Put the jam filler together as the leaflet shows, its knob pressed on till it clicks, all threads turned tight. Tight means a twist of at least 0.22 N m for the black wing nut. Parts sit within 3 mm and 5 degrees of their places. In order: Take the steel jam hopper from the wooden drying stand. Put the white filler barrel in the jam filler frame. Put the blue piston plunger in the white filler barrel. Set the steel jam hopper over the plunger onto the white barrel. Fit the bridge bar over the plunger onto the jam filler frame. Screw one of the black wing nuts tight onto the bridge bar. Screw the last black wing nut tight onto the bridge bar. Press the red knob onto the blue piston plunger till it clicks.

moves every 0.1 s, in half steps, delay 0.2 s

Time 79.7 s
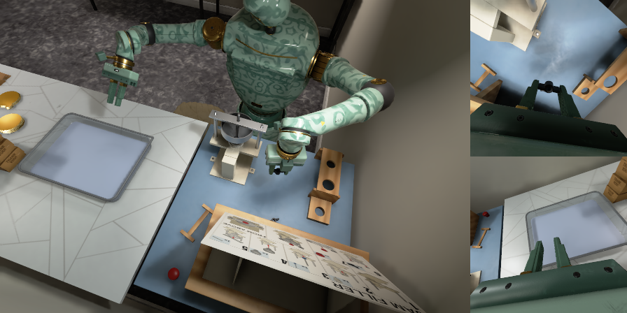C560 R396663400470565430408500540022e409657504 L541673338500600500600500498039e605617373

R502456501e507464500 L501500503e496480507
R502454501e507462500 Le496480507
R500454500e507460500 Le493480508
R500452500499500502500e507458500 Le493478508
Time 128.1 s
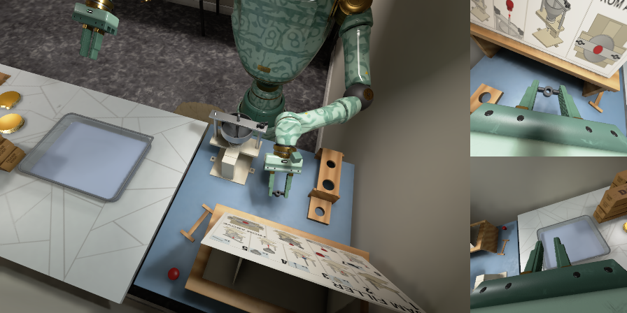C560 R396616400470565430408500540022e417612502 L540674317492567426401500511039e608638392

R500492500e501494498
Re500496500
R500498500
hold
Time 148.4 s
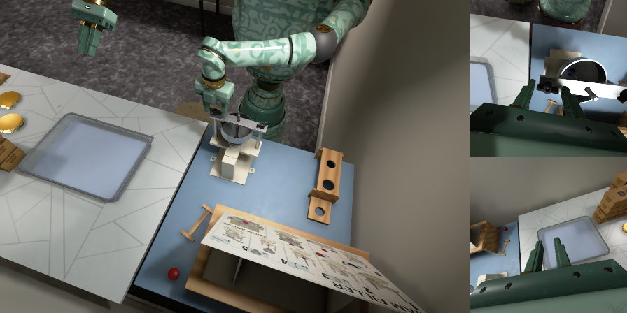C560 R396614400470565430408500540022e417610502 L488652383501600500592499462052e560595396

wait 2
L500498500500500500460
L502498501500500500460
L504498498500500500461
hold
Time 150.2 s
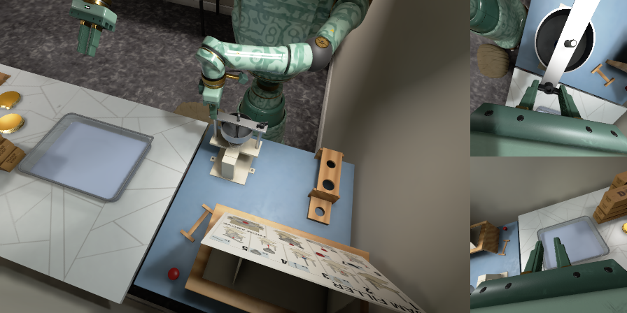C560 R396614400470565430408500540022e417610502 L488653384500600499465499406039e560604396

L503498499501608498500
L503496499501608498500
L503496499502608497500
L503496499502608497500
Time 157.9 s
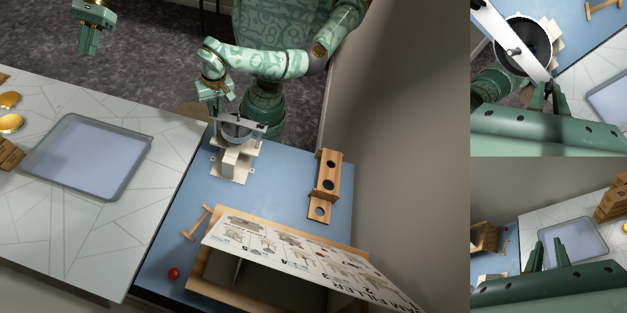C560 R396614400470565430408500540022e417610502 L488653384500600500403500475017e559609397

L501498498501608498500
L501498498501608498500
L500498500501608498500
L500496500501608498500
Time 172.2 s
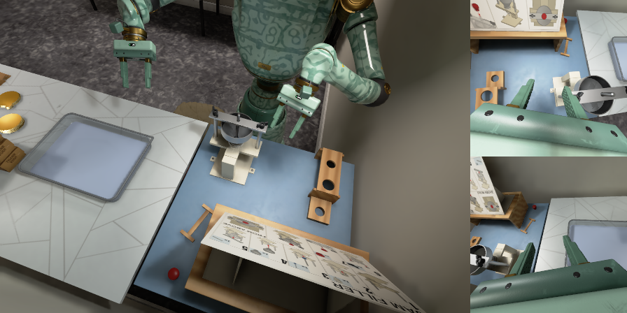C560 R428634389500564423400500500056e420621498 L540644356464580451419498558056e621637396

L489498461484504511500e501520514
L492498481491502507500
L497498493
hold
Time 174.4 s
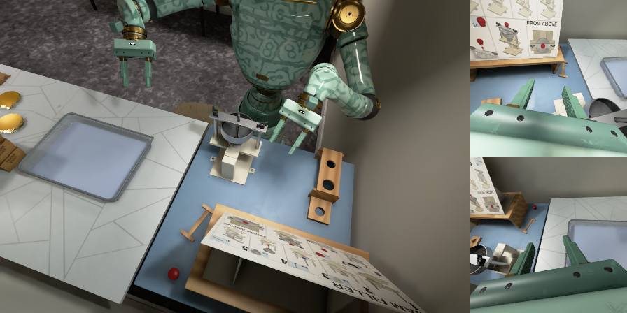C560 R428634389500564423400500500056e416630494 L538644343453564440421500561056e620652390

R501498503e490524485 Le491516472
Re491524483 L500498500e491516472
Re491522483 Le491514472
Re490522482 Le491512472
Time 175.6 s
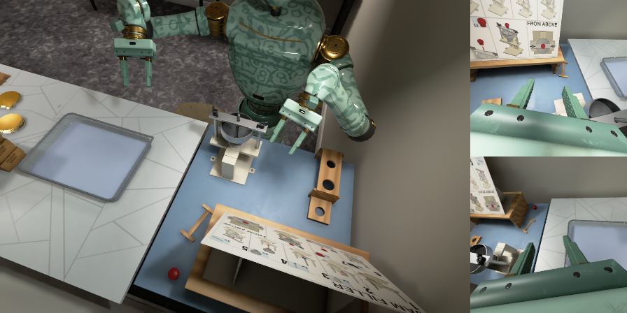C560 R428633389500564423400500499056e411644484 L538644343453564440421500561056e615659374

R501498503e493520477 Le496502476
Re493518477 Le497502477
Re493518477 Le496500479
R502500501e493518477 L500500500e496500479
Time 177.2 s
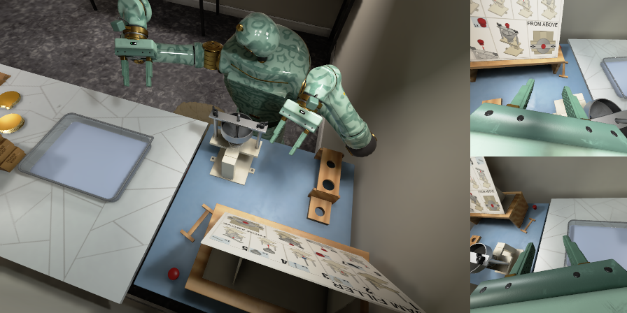C560 R428633389500564423400500500056e407656467 L538644343453564440421500562056e612660360

Re500506493 Le498504496
R500502500 L500502500
hold
hold
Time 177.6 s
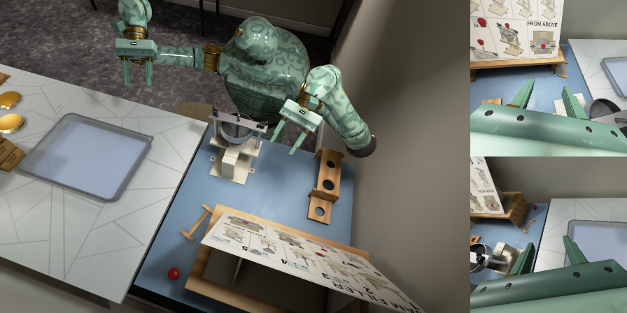C560 R428634389500564423400500500056e407657466 L538644343453564440421500562056e611661359

hold
R500500500
hold
hold
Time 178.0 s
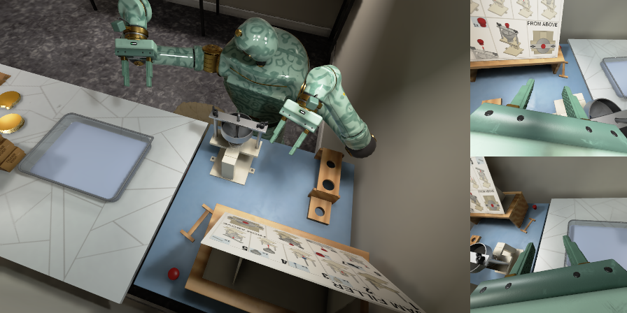C560 R428634389500564423400500500056e407657466 L538644343453564440421500562056e611661359

R498500503 L496498502 B500500501
R495500509 L492498502 B500500503
R490500513500502500500 L487500502500502500500 B500500506
R488498516500504500500 L484500504500504500500 B500500508
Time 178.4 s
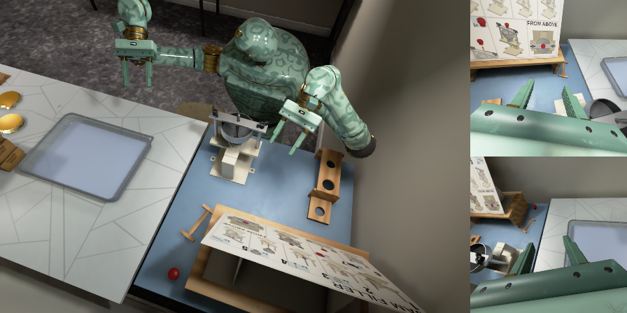C560 R428634389500564423400500499056e407658466 L538644343453564440421500561056e611660359

R486498520500504500500 L479500504500504500500 B500500511
R481500524500506500500 L472498504500506500500 B500500512
R479500527500506500500 L469498505500506500500 B500500514
R476500532500506500500 L464500506499506502500 B500500516
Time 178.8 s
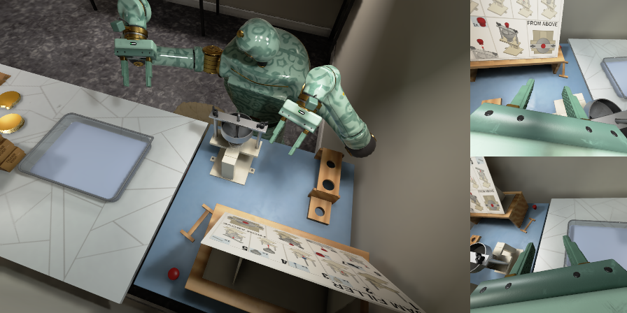C560 R428634389500564423400500499056e407658465 L538644343453565440421500561056e611660359

R474498536500506500500 L461500507499506502500 B500500518
R471498536500508500500 L458500508500508500500 B500500519
R468500537500510500500 L455498508500510500500 B500500521
R466500540500510500500 L453498509500510500500 B500500522
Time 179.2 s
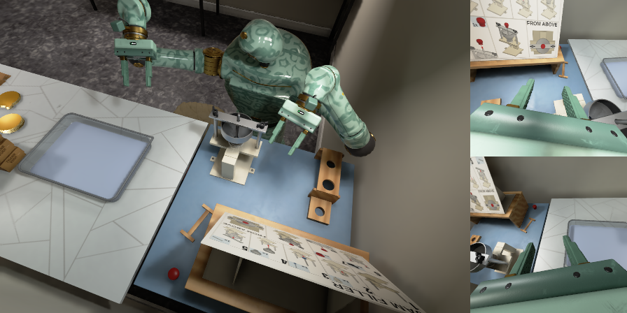C560 R428634389500564423400500500056e407659465 L537644343453564440421500561056e611661361

R467498543502508501500 L451498508500510500500e451508492 B500500523
R465498547502508501500 L448500509500510500500e447510491 B500500524
R463500546500510500500 L446500508499510502500 B500500524
R463500546500512500500 L446500508499510502500 B500500525
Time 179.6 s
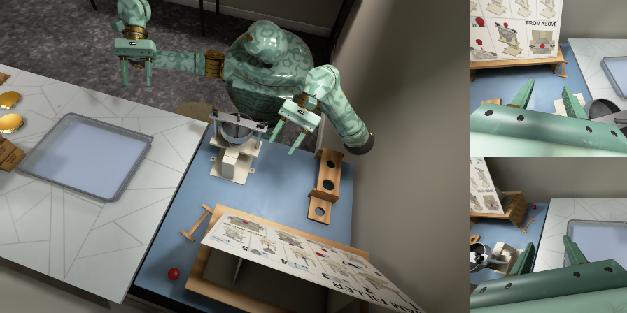C560 R428634389500564423400500500056e408659463 L537644343453565440422500562056e611661362

R462498547500510500500 L445498509499510502500 B500500525
R464498548500510500500 L447498510500510500500 B500500525
R463500546500510500500 L447498510500510500500 B500500524
R464500544500510500500 L447498510498510499500 B500500524
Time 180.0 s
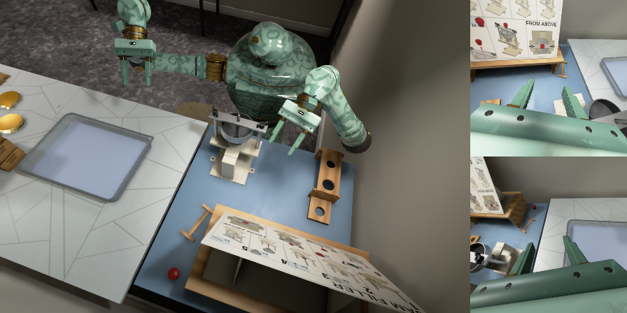C560 R428634390500564423400500500056e409661461 L537644343453565440421500562056e611662366

R464500544500510500500 L448500509497510501500 B500500524
R467500543500510500500 L451500508499510502500e450512498 B500500523
R468500542500508500500 L454498507500508500500 B500500522
R470500538500508500500 L455498508500508500500 B500500521
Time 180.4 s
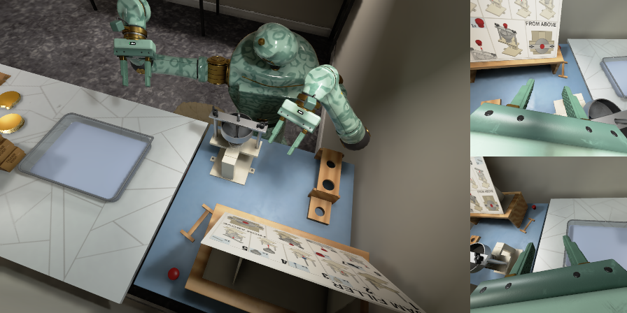C560 R427634390500564423400500500056e411663460 L537644343453564440422500562056e610663368

R471498536500508500500 L458498508499508502500 B500500519
R473498533500508500500 L463498508499508502500 B500500517
R475500530500506500500 L466498506500506500500 B500500516
R480500525500506500500 L471498506500506500500 B500500514
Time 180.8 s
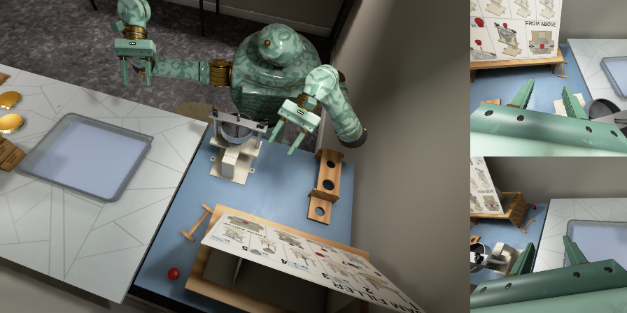C560 R428634390500564423400500500056e413664457 L537644343452564440422500562056e610664371

R482498522 L475498503 B500500512
R486498520502504501500 L478500506500504500500 B500500510
R488500516 L483500506 B500500508
R494500510500502500500 L489498503 B500500506
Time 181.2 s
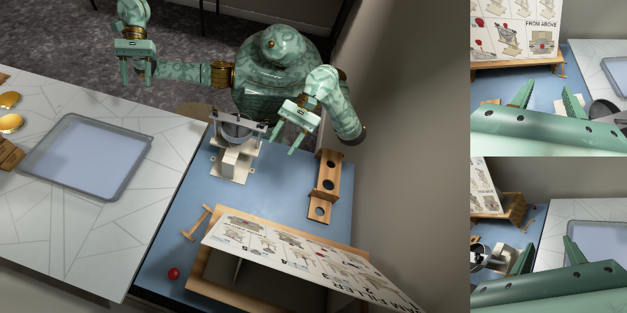C560 R427634390500564423400500500056e414665455 L537644343453565440421500562056e610664374

R496500507 L495498501499502502500
hold
hold
R505510480
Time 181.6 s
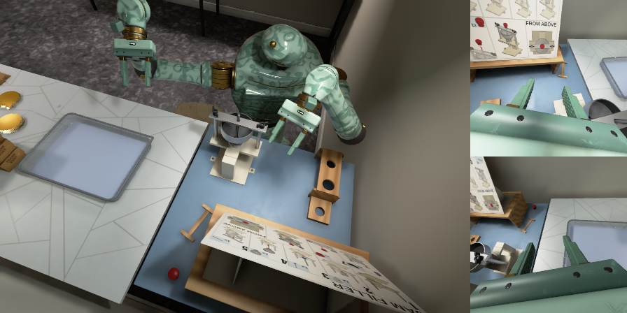C560 R428634390500564423400500500056e415666454 L537644343452564440422500562056e610664375

R512524456498502499500
R519540430496502500500
R523548416496504500500
R523552407495504501500
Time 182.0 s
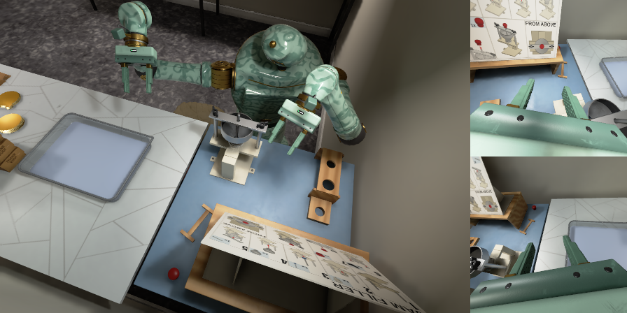C560 R429638383500563423400500501056e415667454 L537644343452564440422500562056e610664375

R525552403493504500500
R524552402
R525552403494502499500
R525552403494504499500
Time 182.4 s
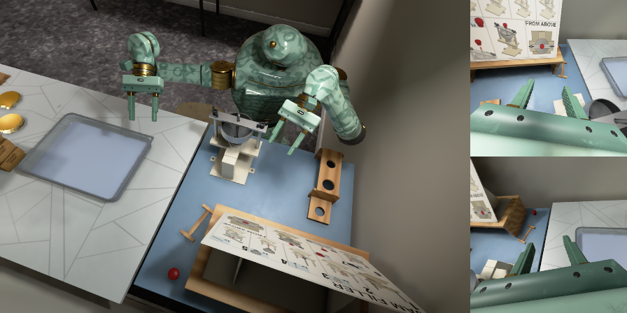C560 R434649364497561420400499503056e415668453 L537644343452564440422500562056e610664375

R524552405493504500500
R524552405493504500500e508506449
R524552402493504500500
R524552402493504500500
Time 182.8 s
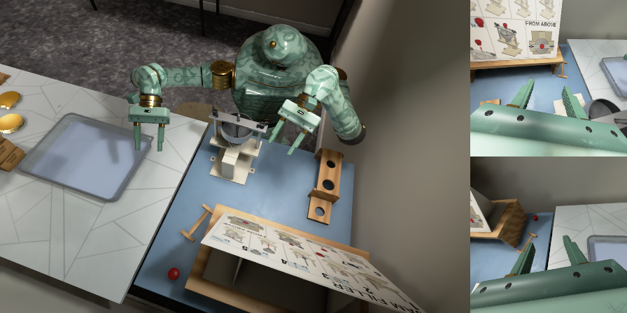C560 R439662342495557418400499506056e416670440 L537644343452564440422500562056e610664375

R525554403493504500500
R524552405
R525550403494504499500
R525552403493504500500
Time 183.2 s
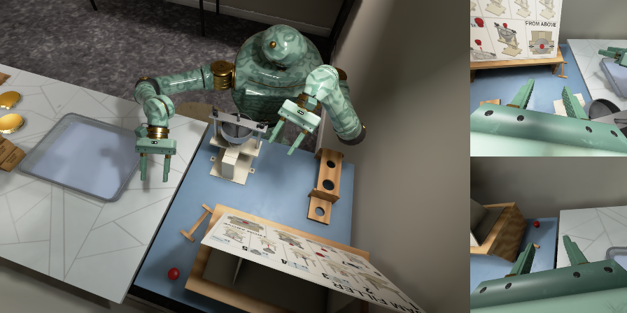C560 R444673321493554416400499508056e420673427 L537644343452564440422500562056e610664374

R525554403493504500500
R524552405493504500500
R524552405493504500500
R524552405493504500500
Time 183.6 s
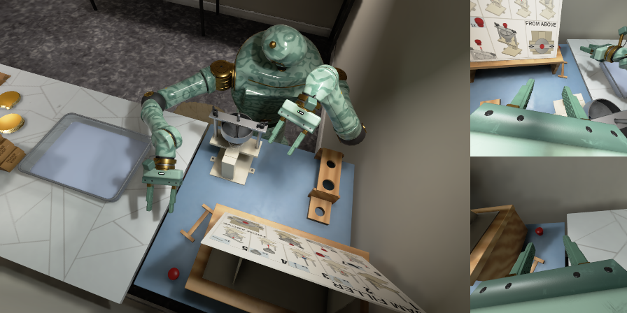C560 R449685301491551414400500510056e428679412 L537644343452564440422500562056e610664374

R525552403493504500500
R524550405494504499500
R522546413496504500500
R518536434496504500500
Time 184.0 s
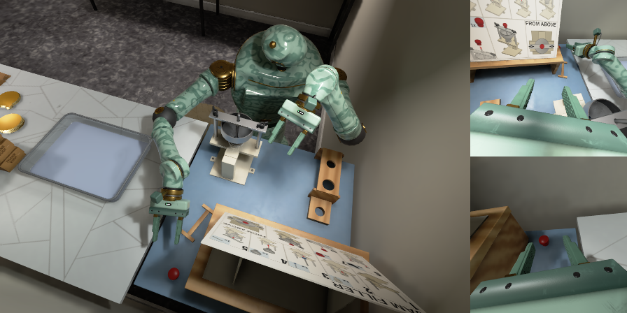C560 R453695284490548413401500512056e438683401 L537644343452564440422500562056e610664374

R513524454
R506510478497502501500
R502500492
hold
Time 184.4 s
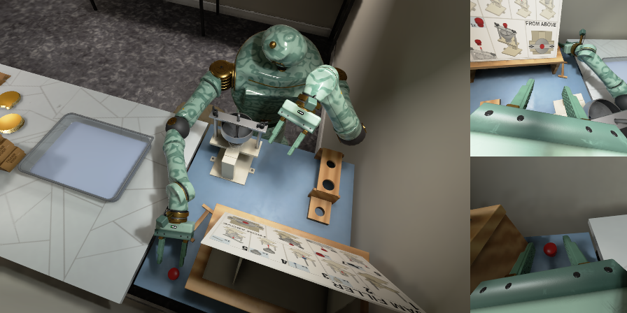C560 R456702271488546412401500514056e453685390 L537644343452564440422500562056e610664375

hold
hold
R502520489
R503544479
R504560470
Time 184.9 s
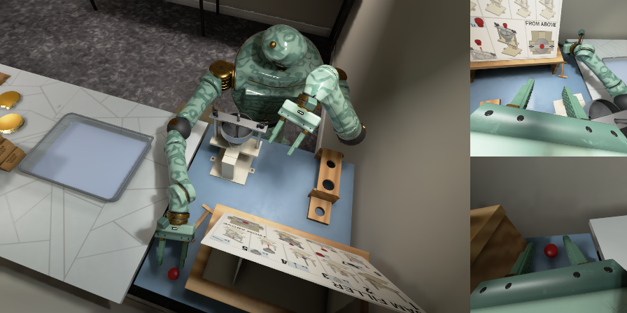C560 R456702270488545412401500514056e454685389 L537644343452564440422500562056e610664374

R500558472
R499546478498500499500
R499532486
R500514493
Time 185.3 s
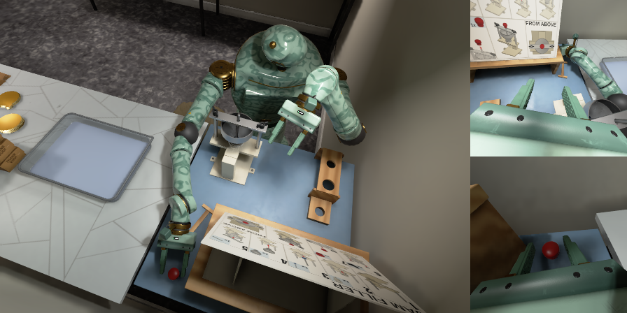C560 R457713265488546412401500514056e461687386 L537644343452564440422500562056e610664374

hold
hold
R501498503
hold
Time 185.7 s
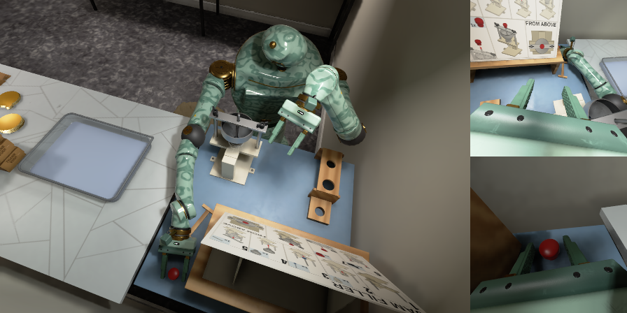C560 R456717263488545412401500514056e467687384 L537644343452564440422500562056e610664374

hold
R499498502500500500460
R499498502500500500460
R499496502500500500460
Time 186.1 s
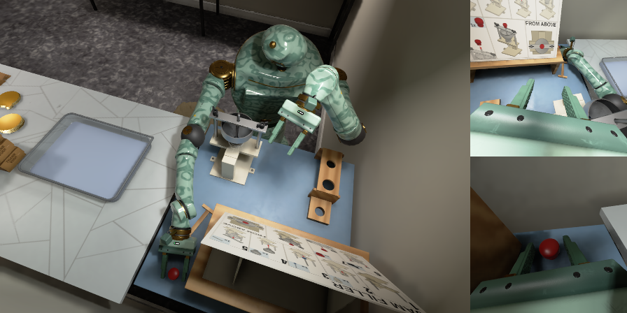C560 R457718263488545412401500514056e466687384 L537644343452564440422500562056e610664374

R502496501500500500490
R502494501500500500490
R500480500500500500490
R500460504500498500500
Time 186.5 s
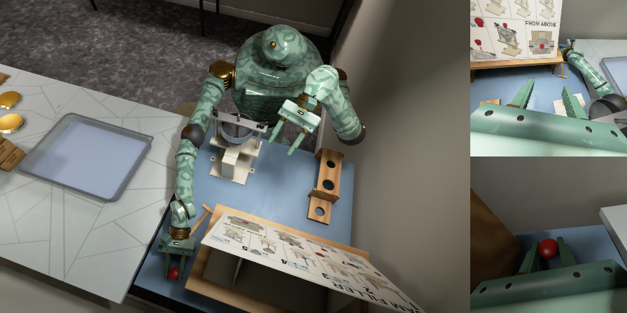C560 R457717263488545412401500514034e467687384 L537644343452564440422500562056e610664374

R506440522500494500500
R515430541500490500500e420488536
R519420558500486500500
R524414565500484500500
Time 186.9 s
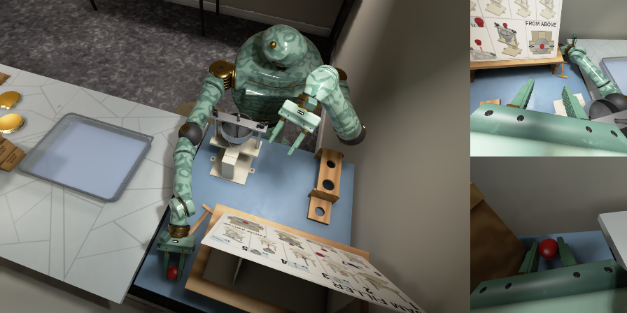C560 R457709266490545411401500511034e457685387 L537644343452564440422500562056e610665374

R524410565500482500500
R525410567500482500500
R525410567500482500500
R525408567500482500500
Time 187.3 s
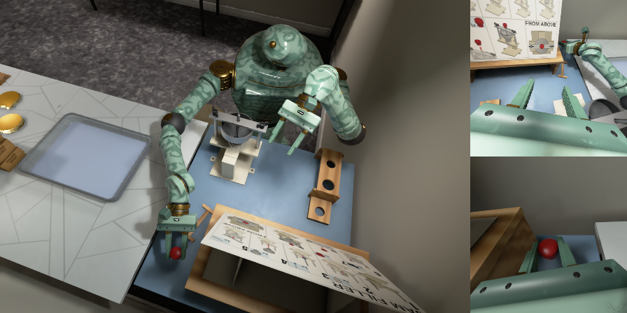C560 R461694277498545411400500502034e446682394 L537644343452564440422500562056e610665375

R525410567502482501500
R525410567502482501500
R525408567500482500500
R525410567500482500500
